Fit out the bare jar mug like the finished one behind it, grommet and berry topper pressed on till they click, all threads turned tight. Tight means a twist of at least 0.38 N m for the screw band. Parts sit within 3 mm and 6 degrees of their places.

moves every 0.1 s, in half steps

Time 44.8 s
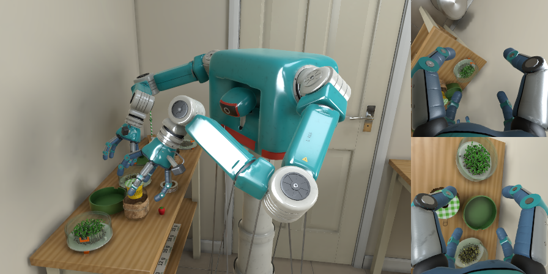C520 R424609493460585466431497572089t500449623i551500623m500551623r449500623e438561583 L460592420444582488489478403093t500553623i554500624m500446624r446500624e542582387

R415434524514480529500e490440523
R411434524518482521500e491440517
R419440522515486517500
R439454518509490511500
R463470513504494504500
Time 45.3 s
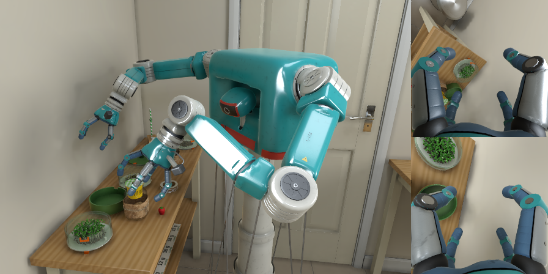C520 R403593499449580468423475559089t500449623i551500623m500551623r449500623e436548588 L459592420444582488489478403093t500553623i554500624m500446624r446500624e542582387

R484484507
R496494502
hold
hold
hold
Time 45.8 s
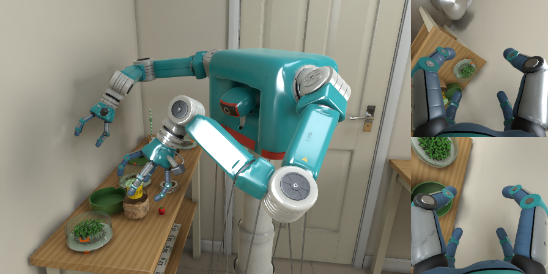C520 R400592500449580468423475558089t500449623i551500623m500551623r449500623e436547588 L460592420444582488489478403093t500553623i554500624m500446624r446500624e542582387

B500500494
B500500483
B500500470
L502496504 B500499458
R502496504 L500498504 B500498449
